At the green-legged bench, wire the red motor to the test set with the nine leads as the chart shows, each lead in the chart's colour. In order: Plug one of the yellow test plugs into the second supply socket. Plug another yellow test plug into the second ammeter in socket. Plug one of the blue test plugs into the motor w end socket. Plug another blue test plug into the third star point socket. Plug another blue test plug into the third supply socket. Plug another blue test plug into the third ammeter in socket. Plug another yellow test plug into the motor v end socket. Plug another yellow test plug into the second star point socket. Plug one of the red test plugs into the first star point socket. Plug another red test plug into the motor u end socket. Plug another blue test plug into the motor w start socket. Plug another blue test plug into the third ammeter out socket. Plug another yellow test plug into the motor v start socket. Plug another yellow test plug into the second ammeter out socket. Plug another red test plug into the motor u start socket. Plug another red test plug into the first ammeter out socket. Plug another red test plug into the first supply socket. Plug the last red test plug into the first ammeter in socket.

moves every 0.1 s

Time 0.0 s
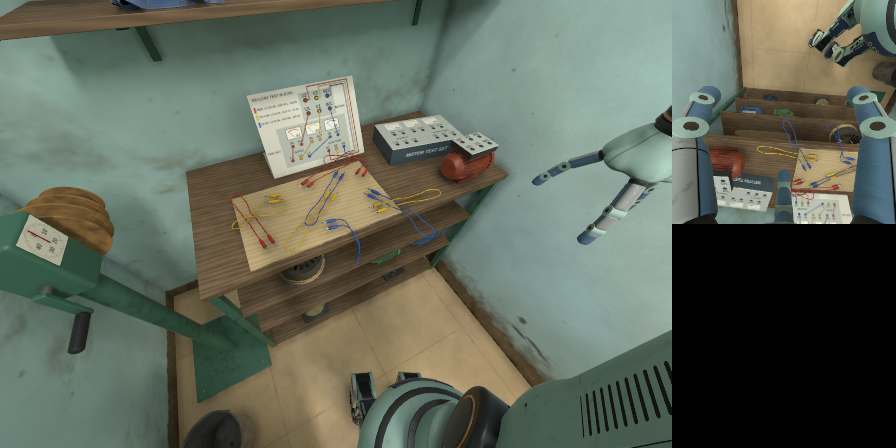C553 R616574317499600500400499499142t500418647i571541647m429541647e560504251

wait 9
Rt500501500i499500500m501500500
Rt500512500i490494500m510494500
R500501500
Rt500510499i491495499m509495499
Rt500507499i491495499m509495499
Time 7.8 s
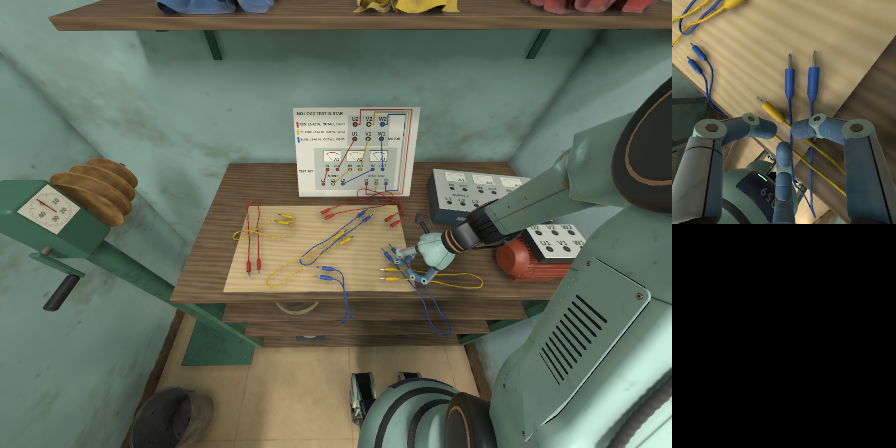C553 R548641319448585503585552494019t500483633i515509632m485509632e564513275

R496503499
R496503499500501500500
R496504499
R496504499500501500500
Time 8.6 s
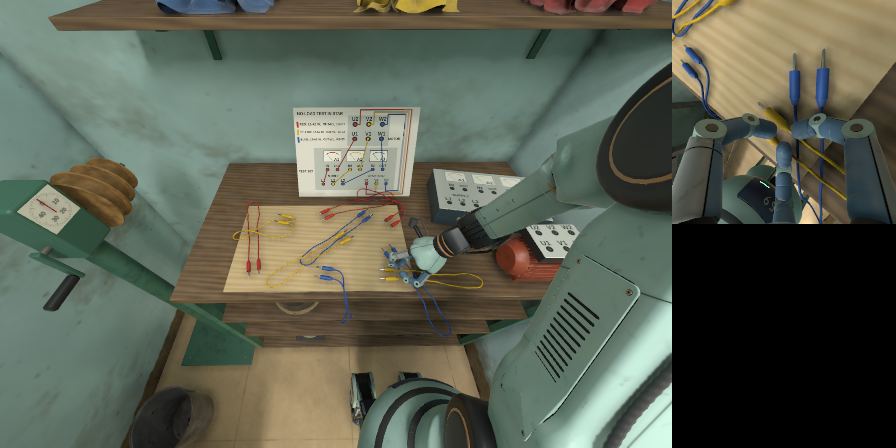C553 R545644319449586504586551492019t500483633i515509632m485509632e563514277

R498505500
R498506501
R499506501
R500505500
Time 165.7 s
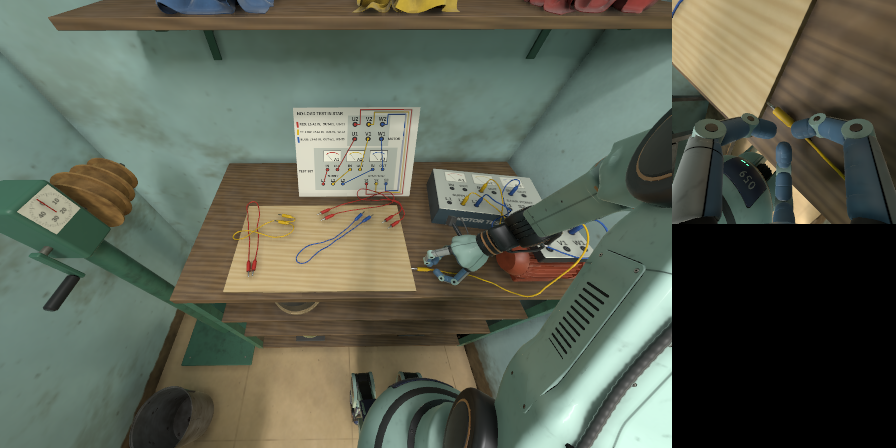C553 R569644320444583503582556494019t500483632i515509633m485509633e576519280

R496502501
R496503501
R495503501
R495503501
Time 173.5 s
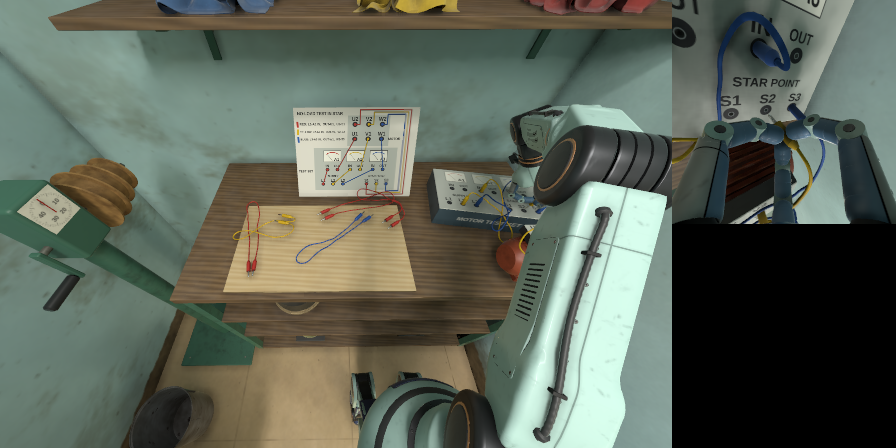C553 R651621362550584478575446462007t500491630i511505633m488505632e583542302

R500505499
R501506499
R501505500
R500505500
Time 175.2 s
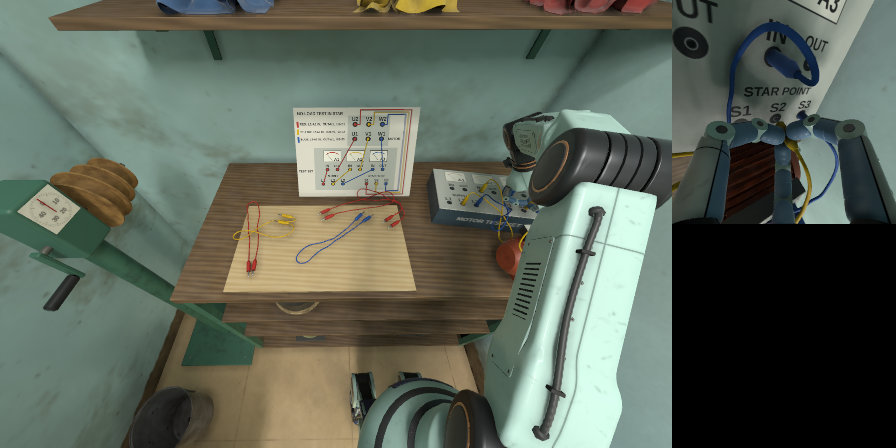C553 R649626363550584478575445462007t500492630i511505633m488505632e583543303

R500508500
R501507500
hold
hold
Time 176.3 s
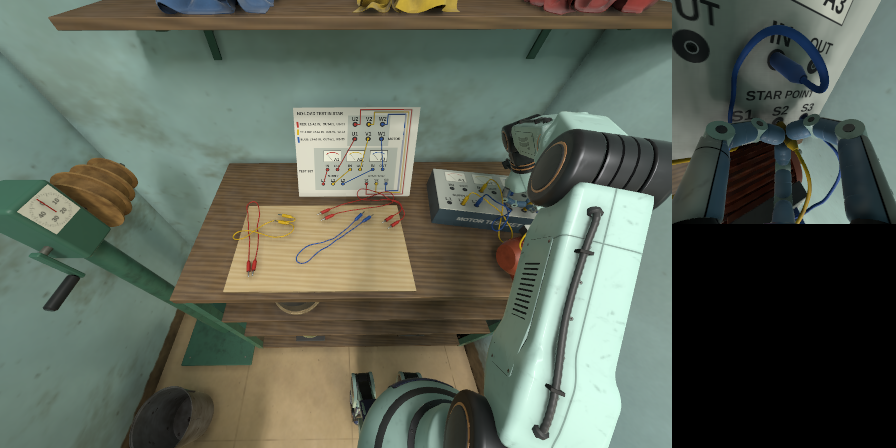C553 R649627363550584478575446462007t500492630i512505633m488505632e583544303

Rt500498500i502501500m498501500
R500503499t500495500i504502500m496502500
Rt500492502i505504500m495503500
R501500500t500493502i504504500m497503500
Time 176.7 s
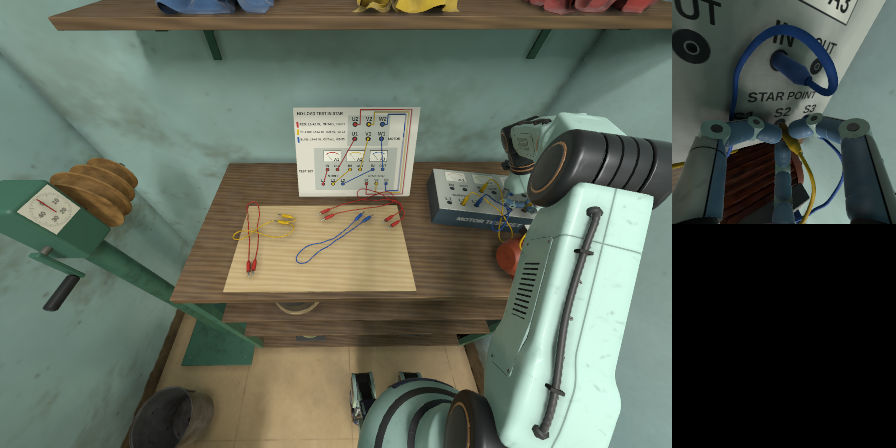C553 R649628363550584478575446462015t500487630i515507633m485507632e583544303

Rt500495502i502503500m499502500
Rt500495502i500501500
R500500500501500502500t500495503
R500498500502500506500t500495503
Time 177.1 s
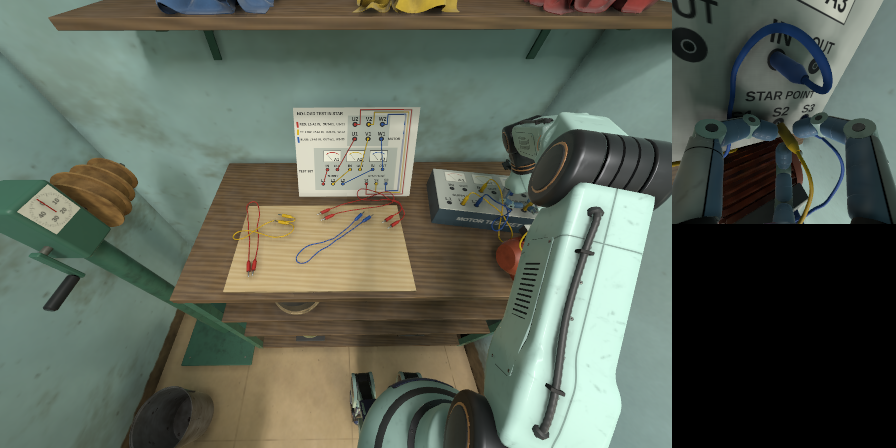C553 R649628363549585478576447462021t500483631i517509633m484509632e583544303

R501497499504500510500t500495503
R503497498506500514500t500499501
R504497498507500517500t500501499
R504497498507500518500t500502499
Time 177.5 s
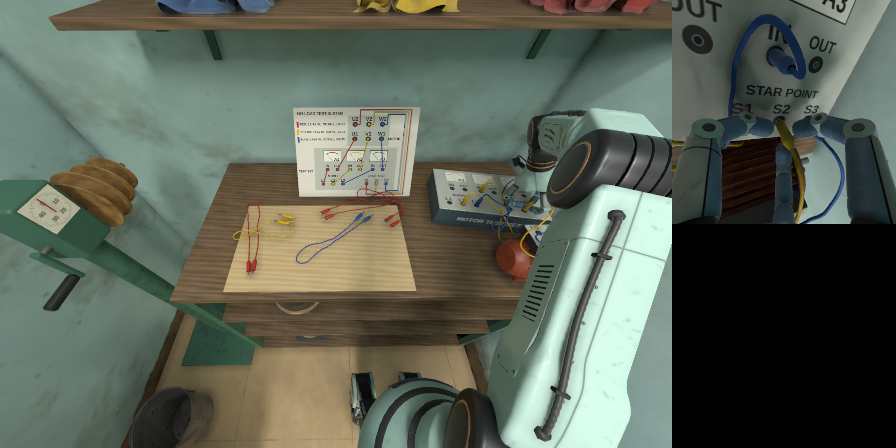C553 R650627363531594485584466459023t500480634i516509633m484509632e588542300

R503497499506500514500
R502498500503500507500
hold
hold
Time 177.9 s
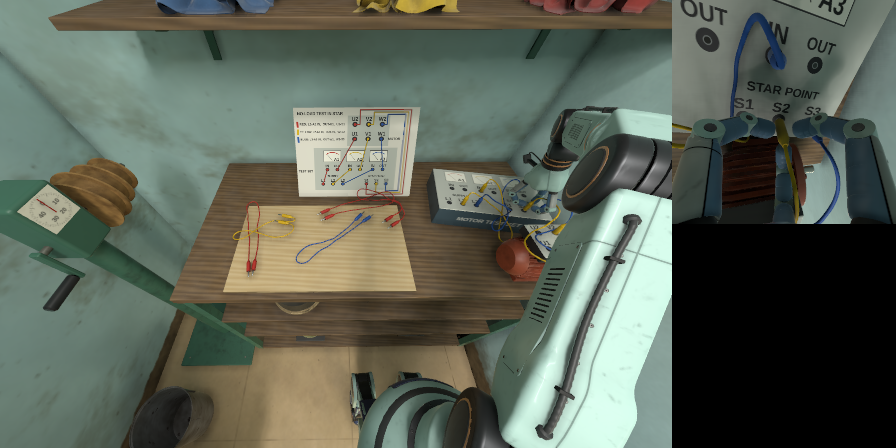C553 R650626362519598490588479457022t500481633i516509633m484509632e592543298

hold
hold
hold
R500501499
hold
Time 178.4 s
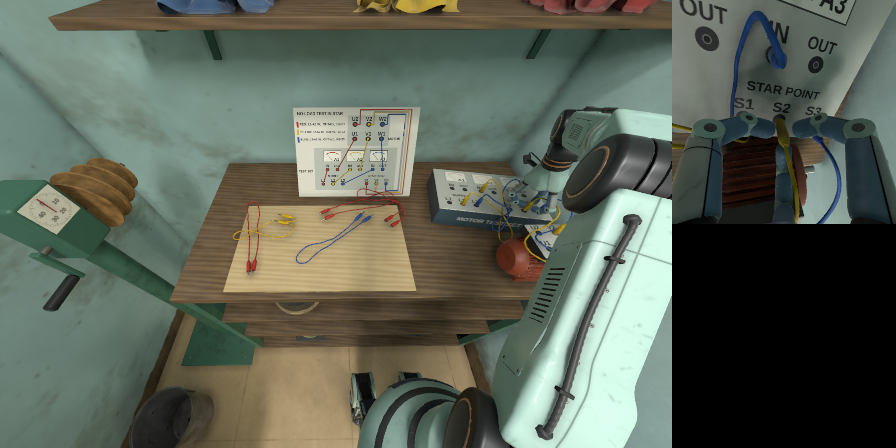C553 R650626362519598490588479457022t500481633i516509633m484509632e592543298

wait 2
Rt500505500i496498500m504498500
hold
Rt500505500i495498500m504498500
Rt500505500i495497500m504498500
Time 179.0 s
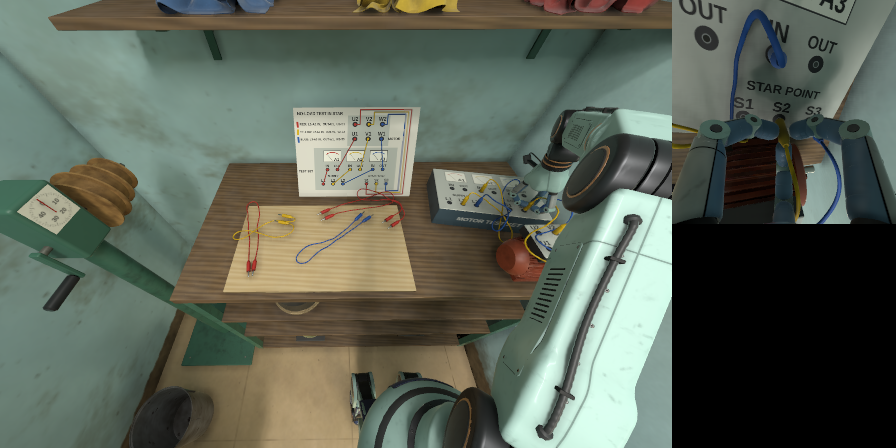C553 R650626362519598490588479457013t500486633i513507633m487507632e592543298

Rt500499500i496497500m504498500
Ri500500499m504498500
Rt500503498i496498497m503498498
Rt500510494i489494491m510495492
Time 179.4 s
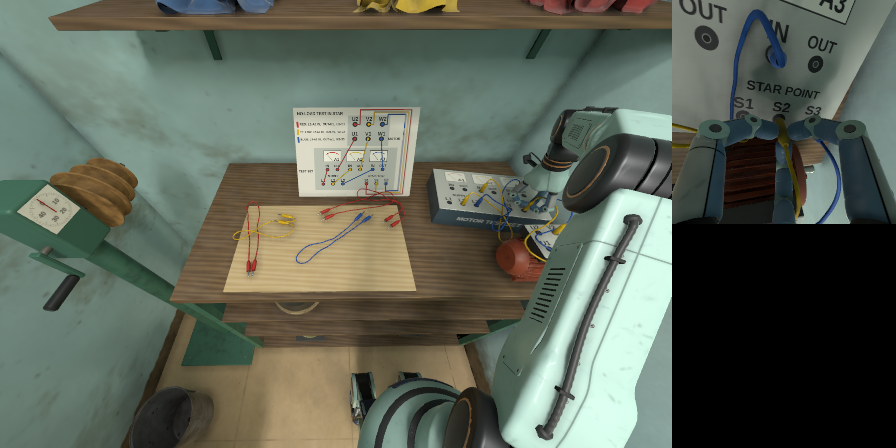C553 R650626362519598490588479457010t500486633i511506633m490506633e592543298

Rt500513493i485492489m513493489
hold
R501501500t500513491i485491487m513492488
R502502500501501500500t500514490i483489486m515491486
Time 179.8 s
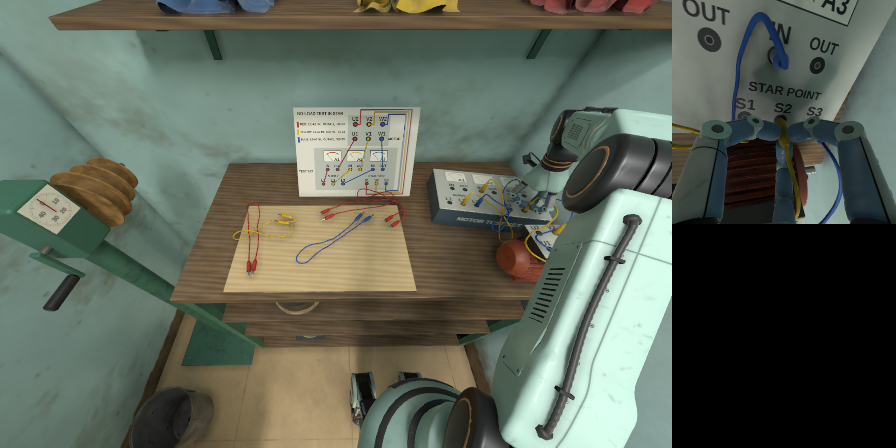C553 R650626362518598490588479457007t500487633i509506632m491506632e592543298

R502504500t500515489i482488484m517490485
R502506499
R502508499
R503510499
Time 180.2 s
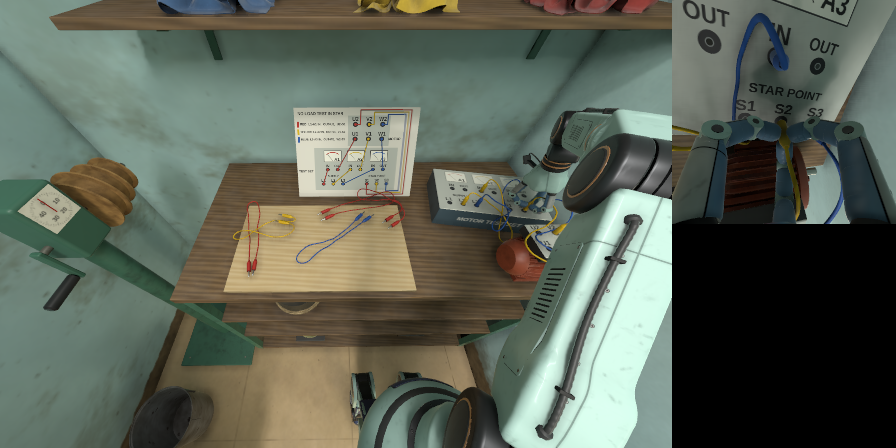C553 R650627363518598492588480456007t500488632i509507632m491506631e592543298

R503512499
R503513499
R502512499
R502514499
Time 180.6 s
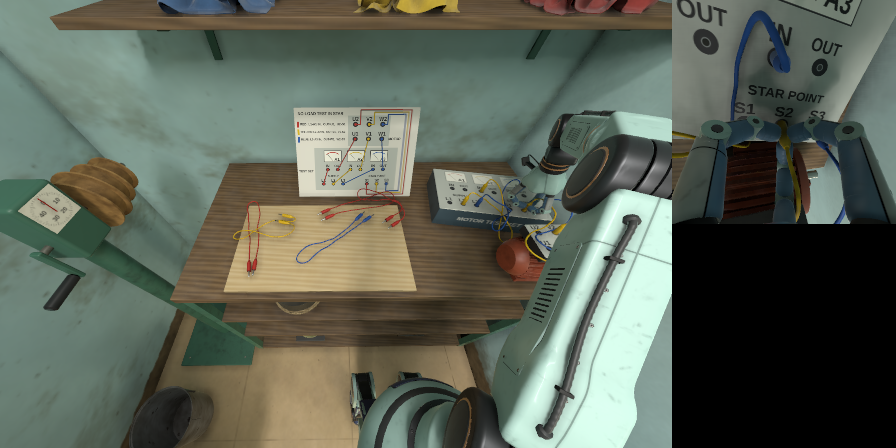C553 R650628363518598492588480456007t500488631i509507632m491506631e593543299

R503516499
R501501501500500500500
R502501500499500500500
hold
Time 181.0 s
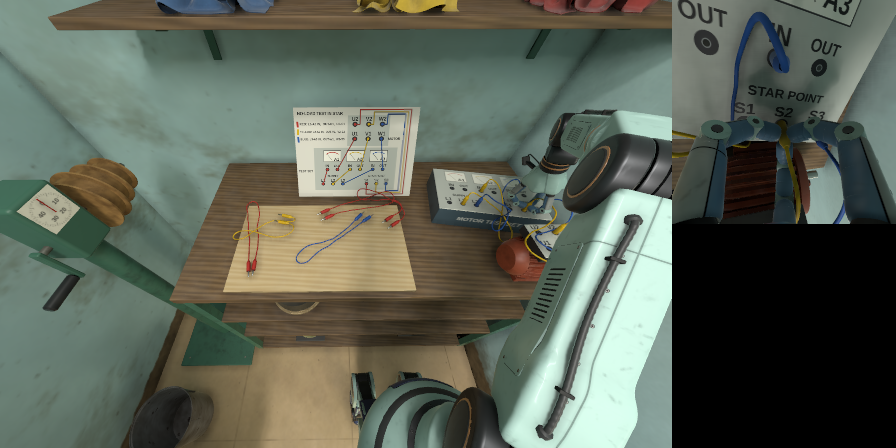C553 R650628363518598492588480456007t500488632i509507632m491506631e592543298

hold
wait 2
R502503499
Rt500513492i485490487m514491488
R502503499499500500500t500505496i493495494m506496495
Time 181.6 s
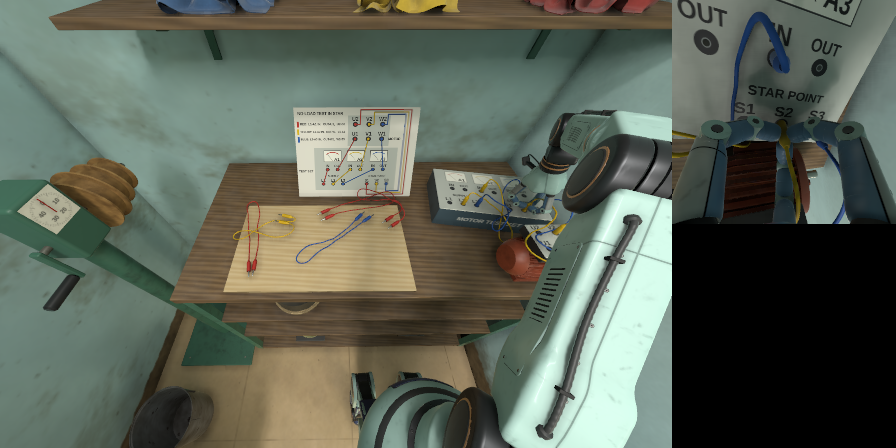C553 R650628363518598492588480456007t500488632i509507632m491506631e592543298

Rt500497500i503500500m497501500
R502501499t500495501i506502501m494503502
R498495500t500495501i507503501m493504502
R492487501t500496501i505502501
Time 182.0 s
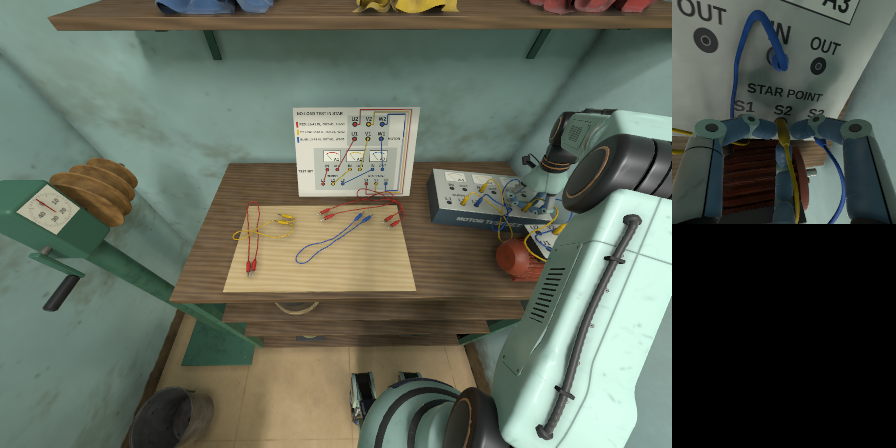C553 R649627362518598491588480456019t500482633i515509632m485509633e592543298

R483480499500496501500t500499500i502501500m498501500
R474476495500492503500
R462479488501487505500t500501500i499500500m501500500
R452485481502481506500
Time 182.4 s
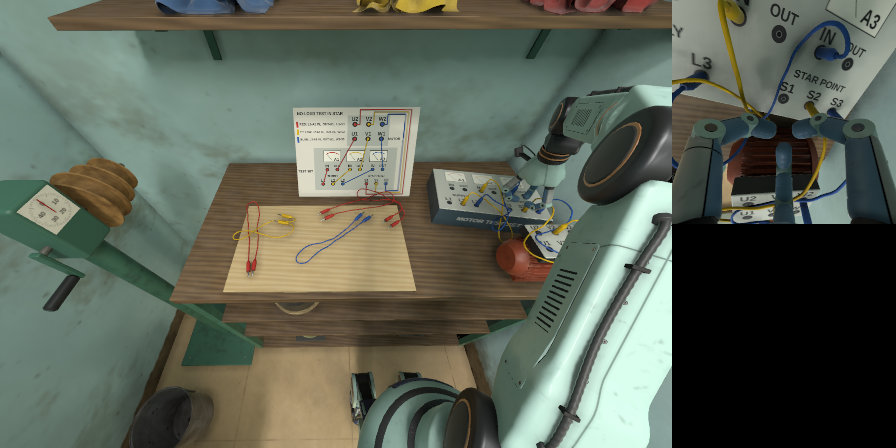C553 R635618359514599495594485471020t500482633i516509632m484509633e585532292

R447493477503478506500
R445499476503475506500
R445504477503473504500
R444507479503472503500
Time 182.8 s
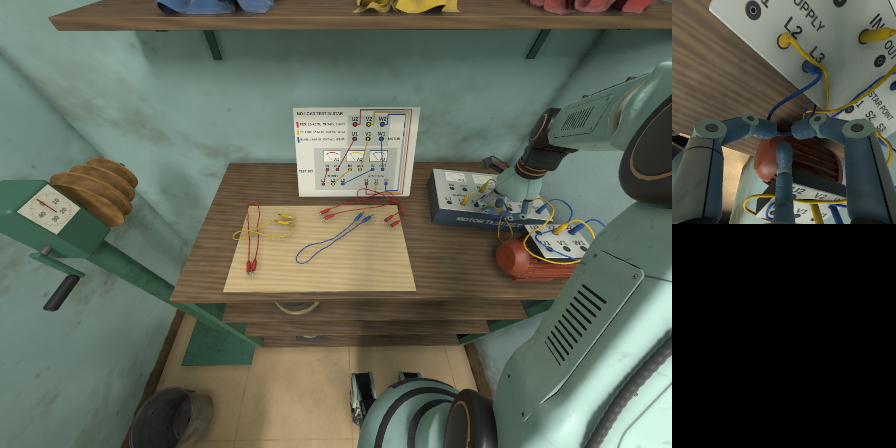C553 R611618349508600505599491508020t500482633i515509632m485509633e572517279

R444508485501472502500
R442509491499471501500
R442510502496471501500
R443510512492471503500
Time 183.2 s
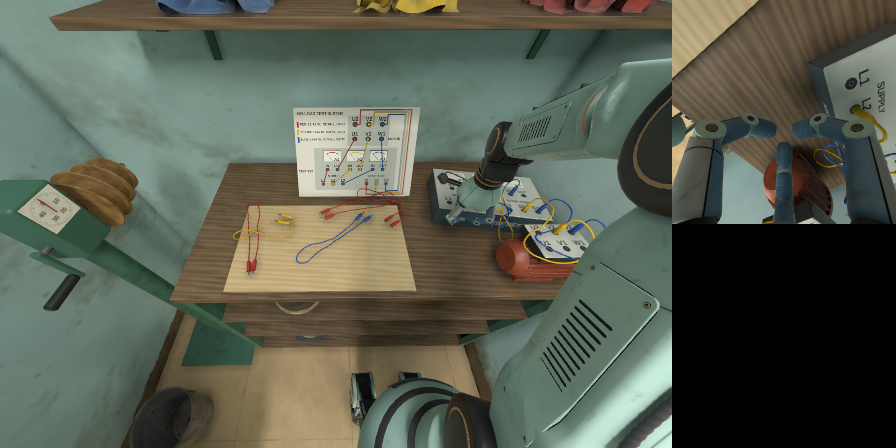C553 R589621347506600506589492545020t500482633i515509633m485509633e563512273

R447510524487472506500
R453510532484474508500
R460511535483477510500
R464512535483479511500
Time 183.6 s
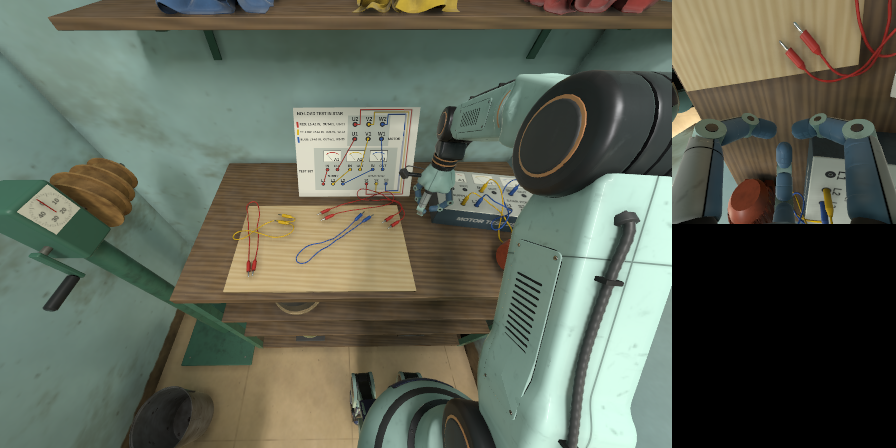C553 R568625358497599484564515576020t500482633i515509633m485509633e560524291

R468514535484482512500
R471517533484485513500
R476520527486488512500
R482523520489491511500
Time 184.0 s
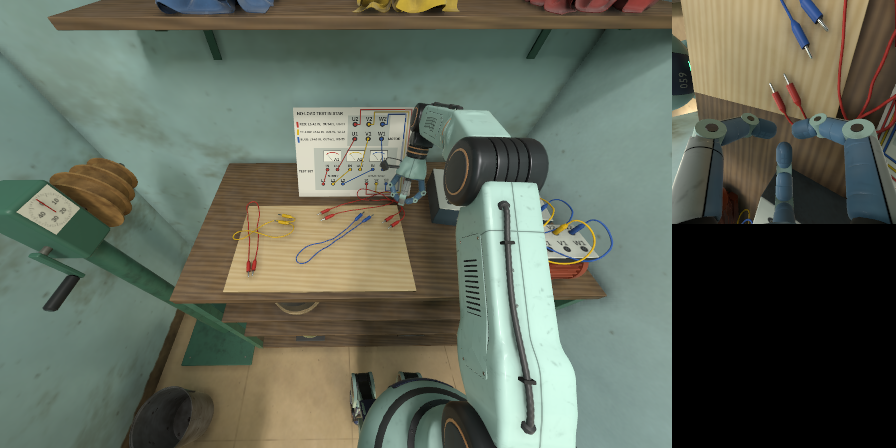C553 R554633372486589457537545581020t500482633i515509633m485509633e558551313

R489522510493495508500
R495520504496497504500
R499512501498499502500
hold
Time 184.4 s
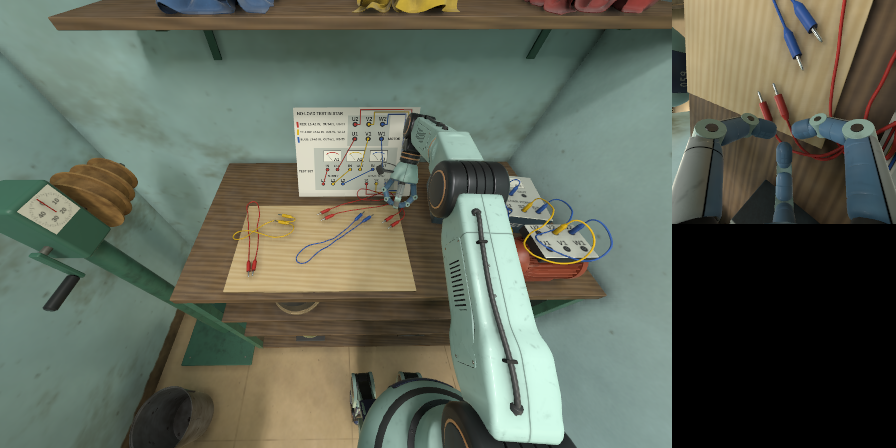C553 R551639374482586451530552580020t500482633i515509633m485509633e558566319

hold
R500500500
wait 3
R500499501
hold
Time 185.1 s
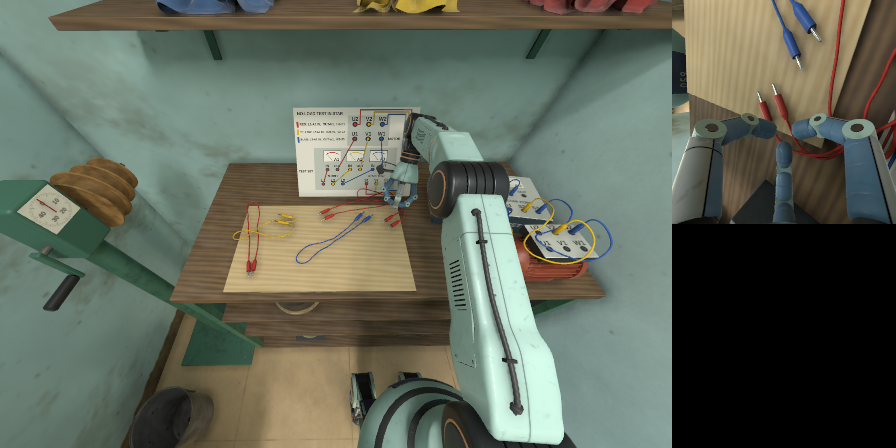C553 R551639374482586452531552580020t500482633i515509633m485509633e558566320

hold
hold
R500501499
R499503498500501500500
R498504497
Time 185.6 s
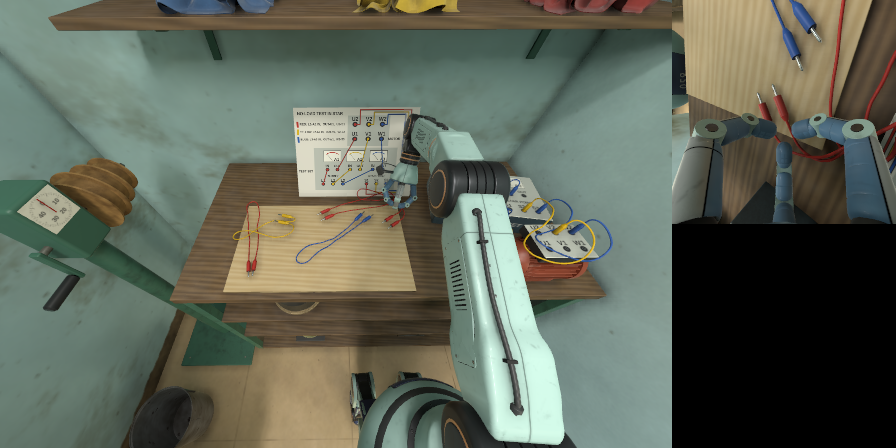C553 R551640374482586452531552580020t500482633i515509633m485509633e558566319

R498504496500501500500
R498504496500501500500
R499503496500501500500
R499503496500501500500
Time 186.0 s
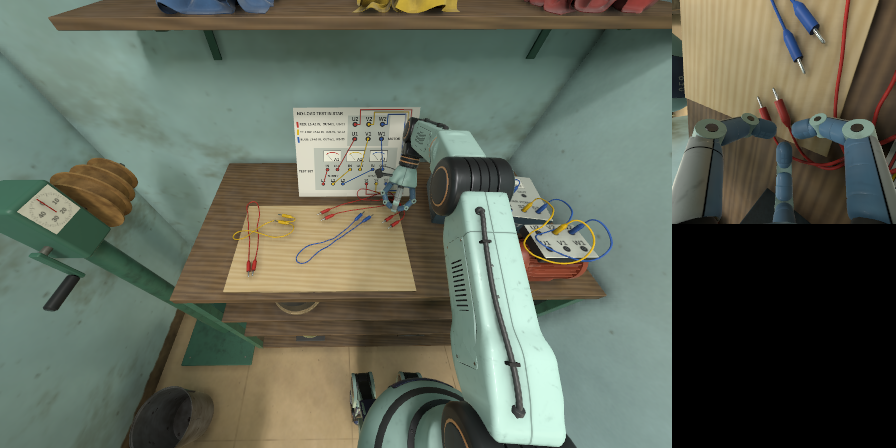C553 R550642372481586452532552579020t500482633i515509633m485509633e558564319

R499504496500501500500
R498504496500501500500
R498504496500501500500
R498504496500501500500
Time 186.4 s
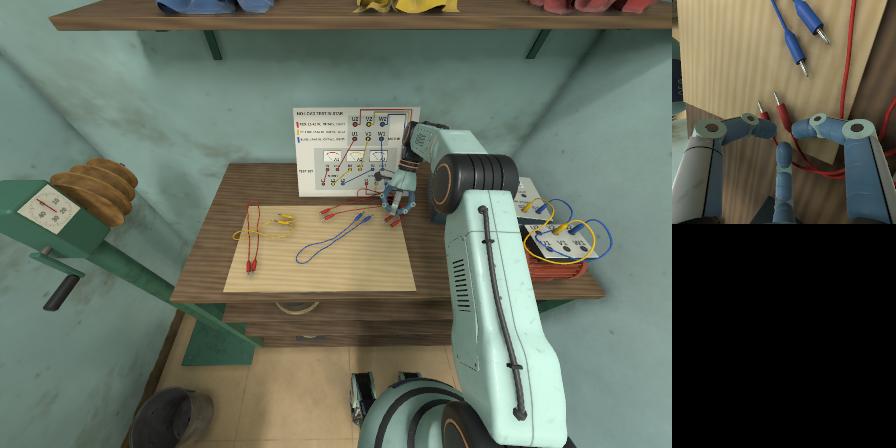C553 R549643370480585452534552579020t500482633i515509633m485509633e557562318

R499504497
R499504498500501500500
R499505498
R499505498
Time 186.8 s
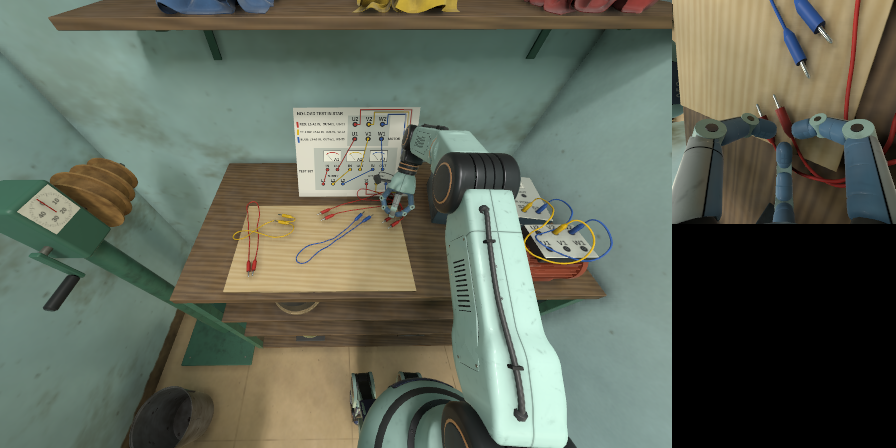C553 R549646369480585452535552578020t500482633i515509633m485509633e557561317

R499505498
R500506499
R500506500
R500506500
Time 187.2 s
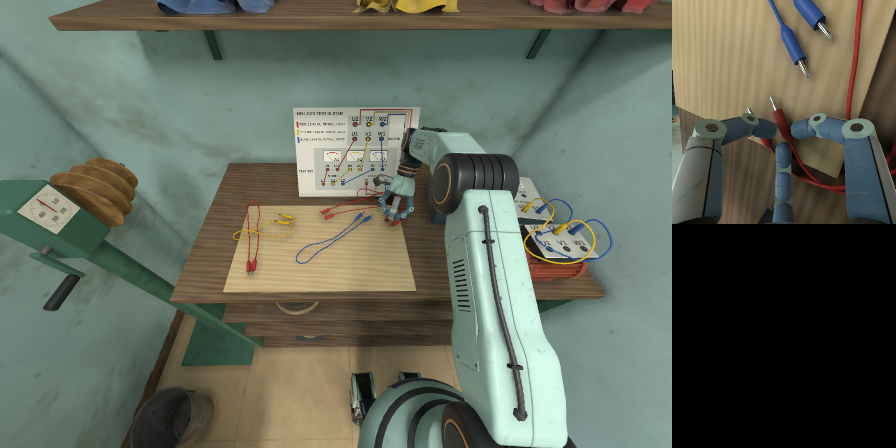C553 R549648368480586452535552578019t500482633i515508632m485508632e557561318

R500500500
hold
Ri500501501
hold
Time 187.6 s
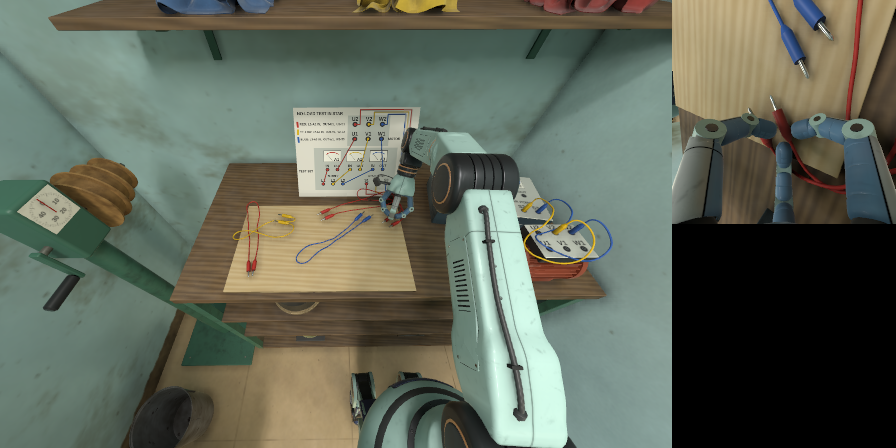C553 R549647368480586452535552578019t500483633i515509632m485509632e557561318

hold
hold
R499500499500507501500
R498499498500514501500
R498499498500517500500
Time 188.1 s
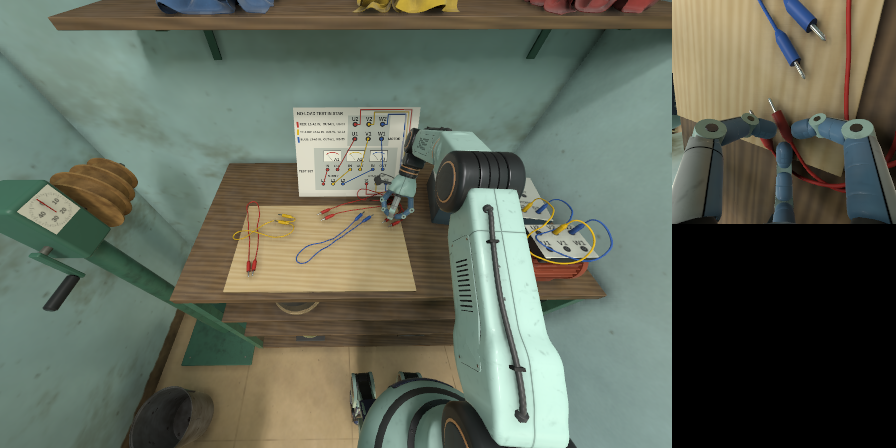C553 R548647368474585455542552574019t500483633i515509633m485509632e559559317

R497500498500518500500
R497500498500517500500
R498500498500517500500
R498500497500517500500
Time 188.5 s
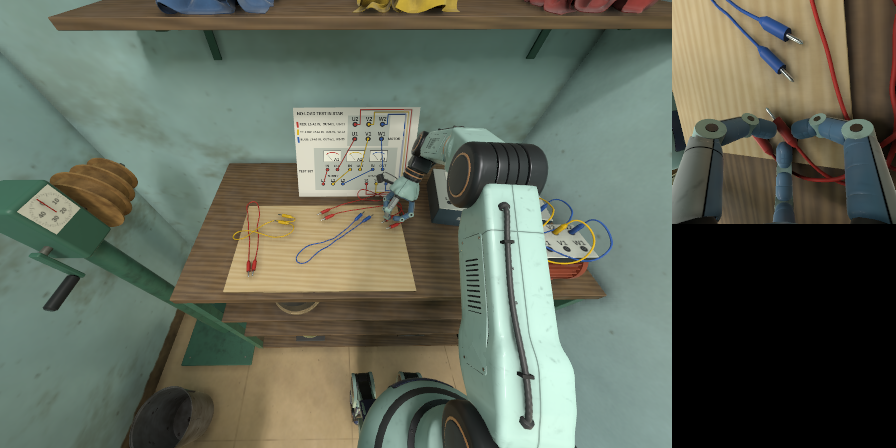C553 R547647367464585463560552561019t500483633i515509633m485509633e561553314

R498500497500516500500
R499501499500510500500
R499502500
hold
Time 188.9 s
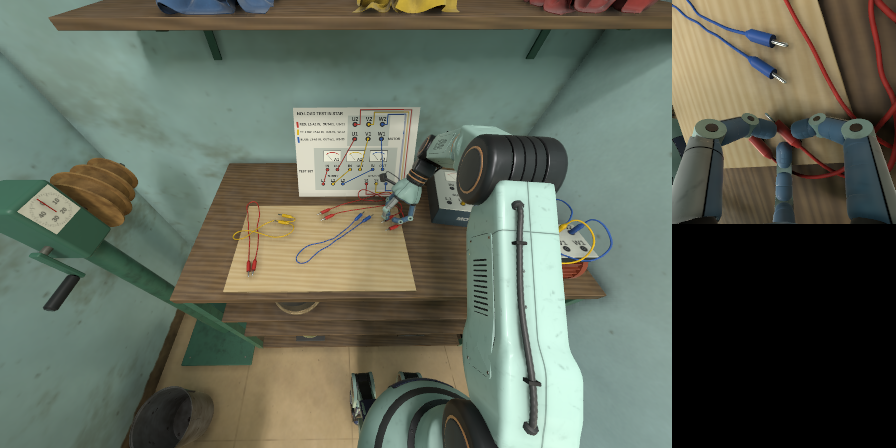C553 R546647367459586469569552550019t500483633i515508632m485509632e562550312

R499502500
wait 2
R499502500501500501500t500505500i496498500m504498500
hold
R499502500500499501500t500502500i496498500
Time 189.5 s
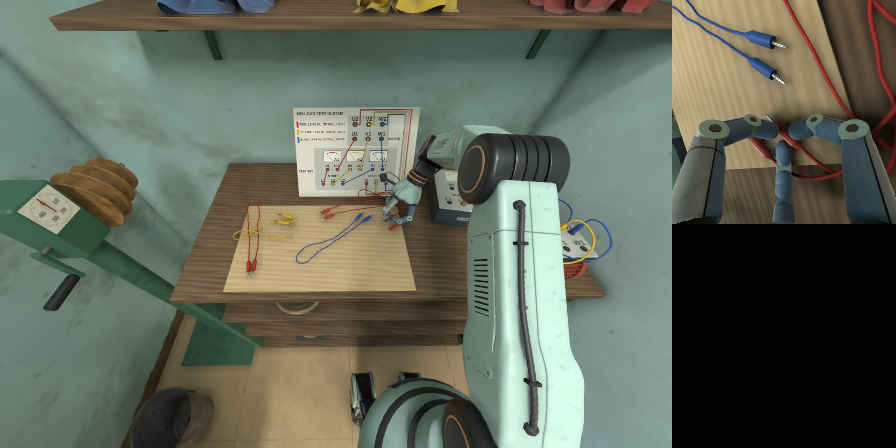C553 R546647367458586470569552551013t500485633i513507633m488507632e562549312

Rt500499500i500501500m504498500
R500503500t500501499i498499498m502499499
Rt500504498i495497496m504498497
hold
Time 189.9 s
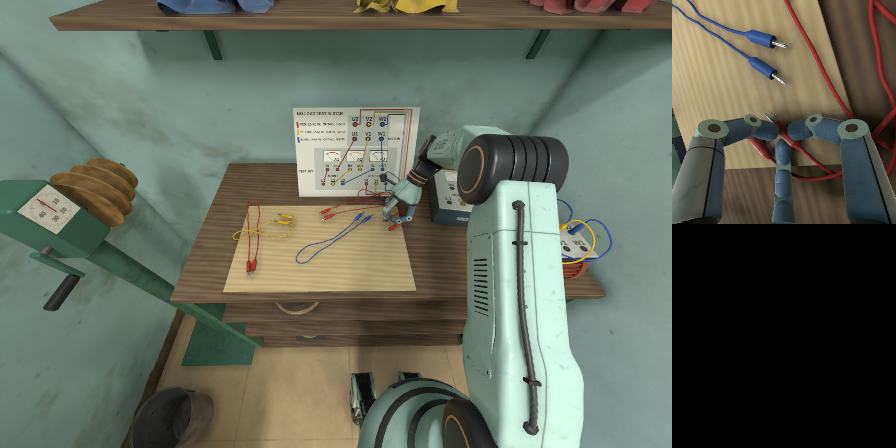C553 R546648367458585469568552551012t500485632i512506632m488506632e562550312

hold
Rt500503499i494497497m505498497
R500501500
R500498500t500503500i493497496m506497496
R500494499t500503499i492496495m507497495
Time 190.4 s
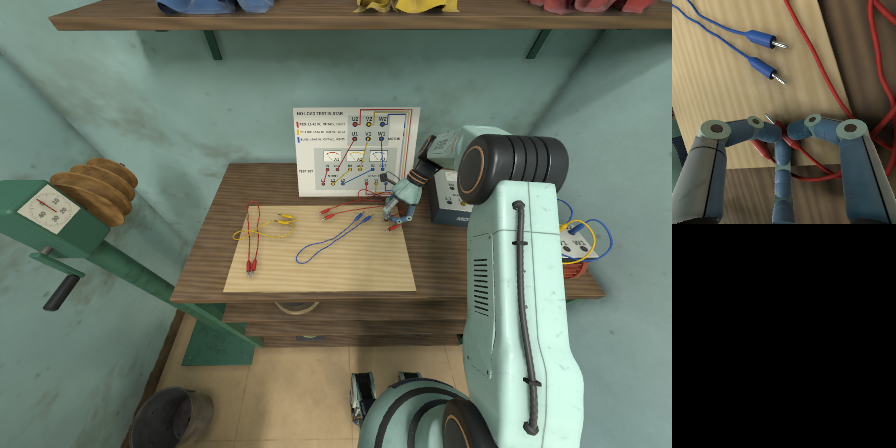C553 R546647367458585469568552551009t500488630i512505632m488505632e562550312

R500487499t500503499i491496495m508497495
R500481500t500503499
R500478501i491497494
R500480500
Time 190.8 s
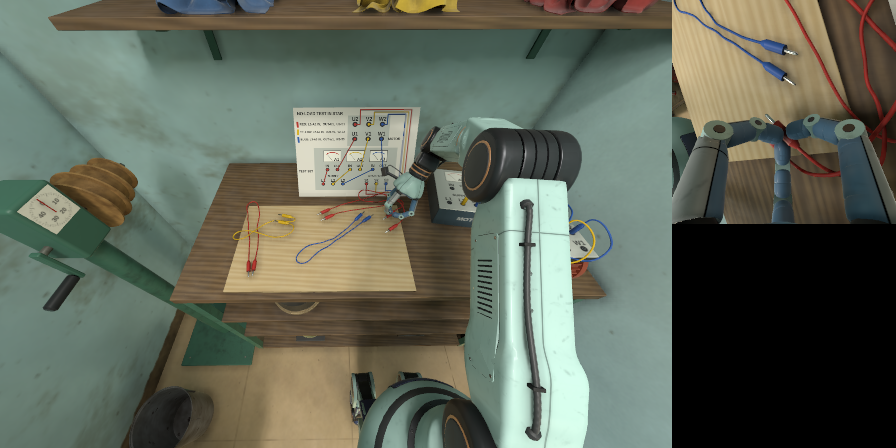C553 R546641367458585470568552551008t500490629i512505633m488505633e562546310

R500488500m509497494
hold
R499500500
hold
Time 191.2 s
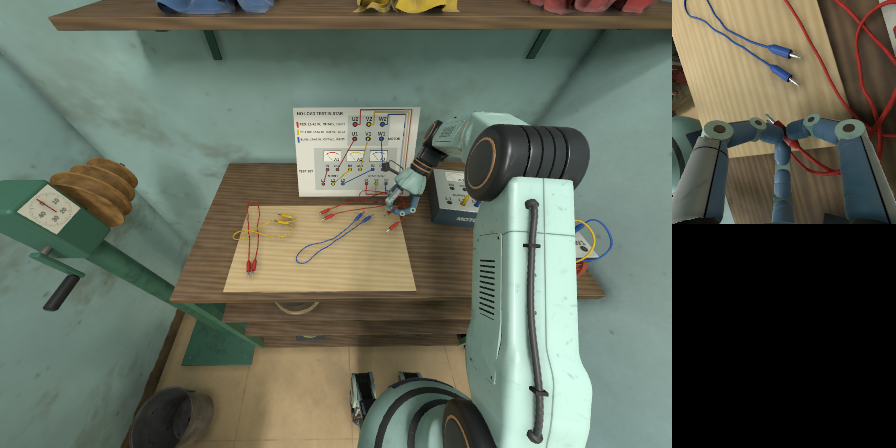C553 R546637367458585469568552551008t500491629i512505633m488505633e562545309

hold
hold
R501492500
R501483500501500499500
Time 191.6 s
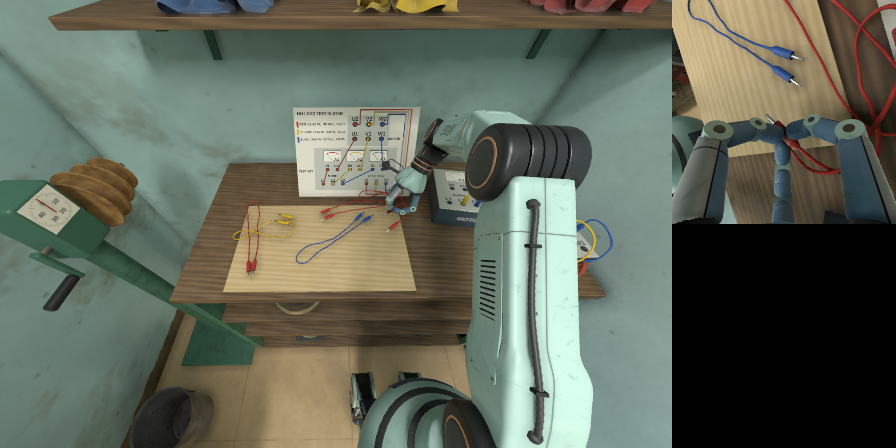C553 R546634367458585469568552551008t500491629i512505633m488505633e562544308

R500476499504502495500
R500472498507503490500
R501462497511505486500
R502454496513506483500
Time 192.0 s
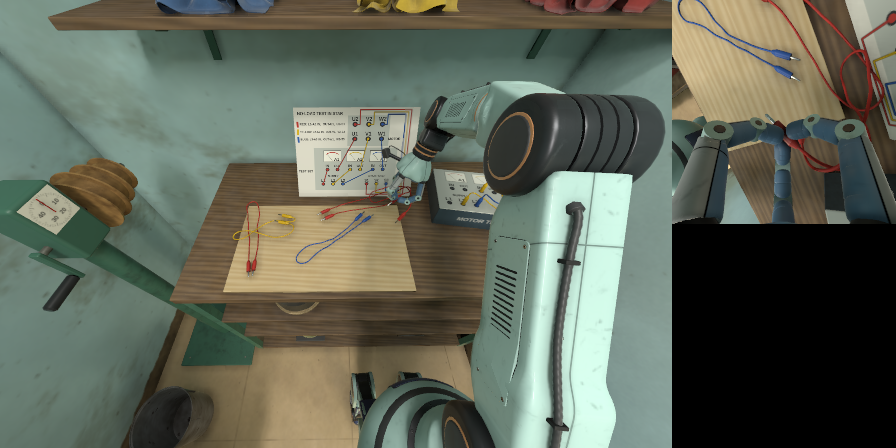C553 R547620366472594483579533552008t500491629i512505633m488505633e559531299

R506448494514507481500
R511446492514508481500
R521447487513507482500
R532454482512507482500
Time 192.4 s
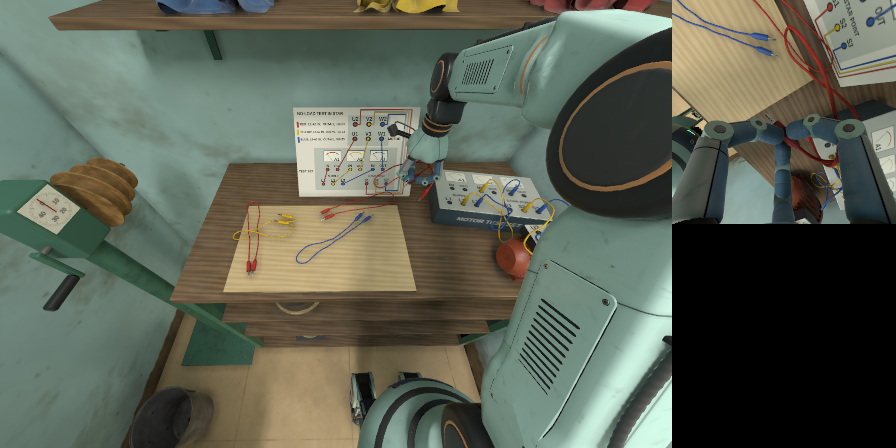C553 R555598363498600505589499546007t500491629i512505633m488505633e554514278

R544474479510508483500
R553491478508507485500t500502500i490496494m510496494
R557504481506507486500
R559510485505507487500
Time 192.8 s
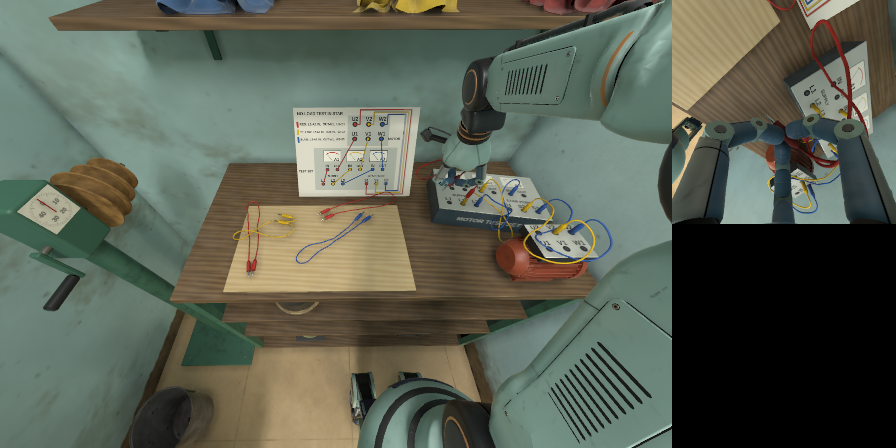C553 R578594354521596517590474535007t500492629i512504633m488505633e555507263

R560512492503506488500
R561512498501506488500i490497493
R562512504501506489500
R561512509501506491500
